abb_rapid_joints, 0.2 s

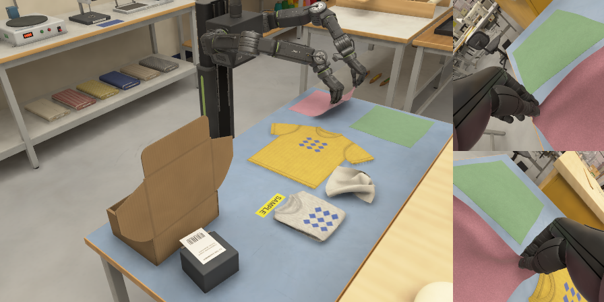R joints 107 18 -120 70 81 -50 60, 684 -94 97, 0 0 -100, 100 1 0, 0, tips 11 33 105, 14 42 105, 4 41 106, -10 38 102, -24 40 92. L joints 106 21 -119 71 80 -50 58, 685 114 97, 0 0 -100, -100 0 0, 0, tips 13 -34 106, 18 -44 106, 3 -38 105, -10 -38 102, -24 -40 92. Torso joints 616. Base. Camera 1368 -1589 882, -56 63 -55, 76 65 -4
T_ROB_R: MoveAbsJ [106.5,18.5,-119.9,70.0,80.9,-49.6,60.0], vmax, fine, tool0;
T_ROB_R: g_MoveTo 0.0;
T_ROB_R: Set_thumb [10.9,33.4,105.3];
T_ROB_R: Set_index [14.5,42.0,105.0];
T_ROB_R: Set_middle [3.7,41.0,105.9];
T_ROB_R: Set_ring [-10.1,37.8,102.0];
T_ROB_R: Set_little [-23.5,39.9,91.8];
T_ROB_L: MoveAbsJ [106.0,21.5,-118.6,71.0,79.9,-50.3,58.5], vmax, fine, tool0;
T_ROB_L: g_MoveTo 0.0;
T_ROB_L: Set_thumb [13.5,-33.7,106.0];
T_ROB_L: Set_index [18.1,-43.8,105.9];
T_ROB_L: Set_middle [3.3,-37.9,105.3];
T_ROB_L: Set_ring [-10.4,-38.3,102.1];
T_ROB_L: Set_little [-23.6,-39.9,91.8];
Set_torso [616.0];
Set_base [0.0,0.0,0.0];

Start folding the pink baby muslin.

T_ROB_R: Set_thumb [14.7,53.0,97.7];
T_ROB_R: Set_index [16.2,30.4,100.0];
T_ROB_R: Set_middle [4.3,35.4,102.4];
T_ROB_R: Set_little [-23.4,39.9,91.8];
T_ROB_L: Set_thumb [14.2,-56.4,98.1];
T_ROB_L: Set_index [16.1,-31.3,101.2];
T_ROB_L: Set_middle [3.9,-33.8,102.9];
T_ROB_L: Set_ring [-10.4,-37.7,102.1];
Set_base [0.0,-0.1,0.0];
